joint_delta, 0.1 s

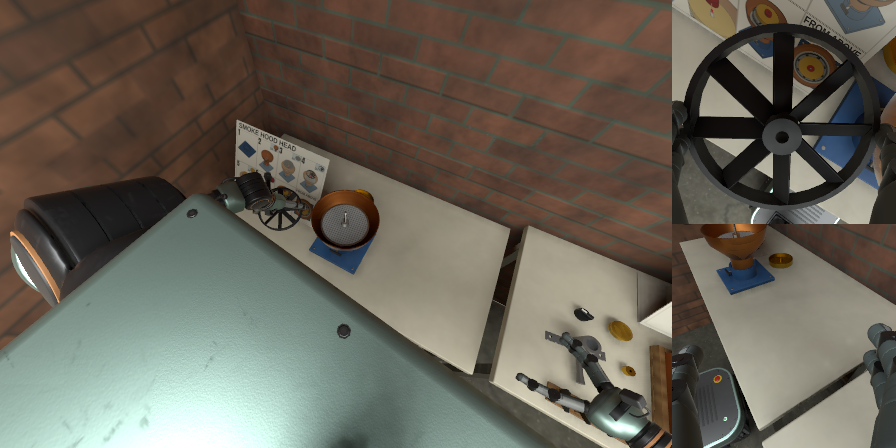R joints -23 53 88 125 -61 -16, 387 -341 279, 36 81 -47, 92 -39 3, 126, tips 0 -75 146, 12 74 147, -12 74 147. L joints -32 51 114 24 -60 153, 360 454 215, 35 19 -92, 58 -81 5, 126, tips 0 80 142, 12 -80 143, -12 -80 142. Torso joints 933. Base. Camera 104 38 916, 39 29 -87, 59 -81 0

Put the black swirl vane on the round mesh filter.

R500500500500500500500 L523508574500432469500t500478507i500516506m500518507
